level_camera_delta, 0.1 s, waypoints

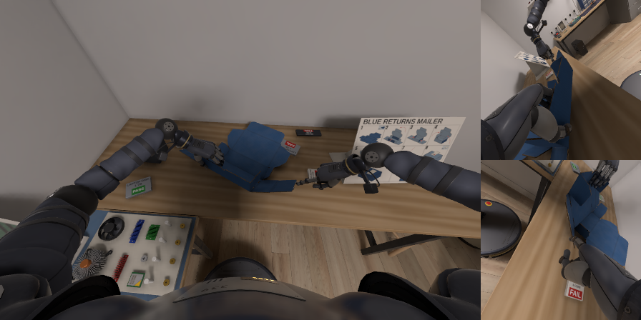R 329 568 298, 20 98 -6, -93 21 30, 0, tips 30 83 88, 26 143 97, 5 40 64, -10 38 59, -21 38 54. L -117 541 385, 19 98 -3, -97 19 15, 40, tips 15 -20 124, 21 -74 125, 4 -74 126, -13 -74 122, -27 -77 109. Base. Head -1 52. Camera 664, 0 79 61, 100 0 0

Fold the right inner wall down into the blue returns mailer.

R499500500500500501500t501500499i500500500m500500500r500500500l501500501 L491503513502518497501t500500501i499499501m500501500r500500500l500500500 B500500499 E503499
